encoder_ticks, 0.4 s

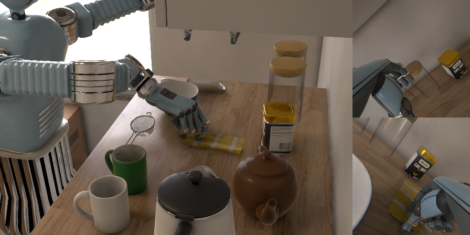R joints 101 40 -92 122 42 -92 117, 524 -5 16, 4 0 -100, 99 -13 4, 8, tips 17 66 127, 17 112 127, 7 70 81, -9 63 72, -20 61 62. L joints 83 72 -34 119 67 -95 59, 550 156 244, 1 1 -100, -100 0 -1, 108, tips 16 -23 126, 25 -155 127, 6 -155 127, -11 -156 122, -28 -156 103. Torso joints 337. Camera 788 -1080 681, -24 84 -48, 97 25 -3
3192,2499,997,3434,2526,999,3376,8,17,66,127,17,112,127,7,70,81,-9,63,72,-20,61,62,2989,2862,1657,3397,2811,968,2724,108,16,-23,126,25,-155,127,6,-155,127,-11,-156,122,-28,-156,103,337

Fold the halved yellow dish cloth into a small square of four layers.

3189,2499,996,3422,2526,1010,3367,0,16,79,126,18,98,126,7,69,75,-9,62,65,-19,61,57,2990,2861,1657,3396,2811,968,2723,108,16,-23,126,25,-155,127,6,-155,127,-11,-156,122,-28,-156,103,337
